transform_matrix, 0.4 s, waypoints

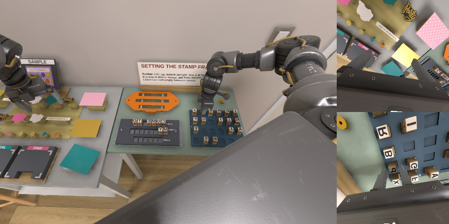R 446 -426 46, 0 0 -100, -87 50 0, 33. L 701 236 205, 1 0 -100, -10 -100 0, 110. Base. Head -28 55. Camera 113 -34 718, 50 -27 -82, -47 -88 0
right matrix: -0.500 -0.866 -0.002 0.446 -0.866 0.500 0.002 -0.426 -0.001 0.003 -1.000 0.046; gripper: 0.033
left matrix: 0.995 -0.098 0.006 0.701 -0.098 -0.995 0.001 0.236 0.006 -0.001 -1.000 0.205; gripper: 0.110
base: 0.000 0.000 0.000
head: -0.495 0.968

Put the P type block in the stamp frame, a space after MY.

right matrix: -0.499 -0.867 0.000 0.446 -0.867 0.499 0.002 -0.426 -0.002 0.001 -1.000 0.034
left matrix: 0.995 -0.098 0.006 0.701 -0.098 -0.995 0.000 0.236 0.006 -0.001 -1.000 0.205
